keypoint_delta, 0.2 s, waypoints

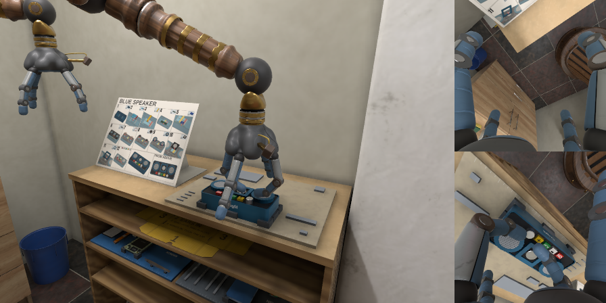R 59 292 595, 0 100 0, -85 0 53, 24, tips 0 -22 163, 134 0 167, -1 21 163, -132 0 168. L -567 112 874, 0 100 0, 95 0 -30, 195, tips 0 110 179, 110 0 179, 0 -110 179, -110 0 179. Camera 373, 0 29 96, 100 -1 0

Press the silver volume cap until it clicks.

R494475497511500480488500520t500489500i509500493m500511500r489500492 L500500500
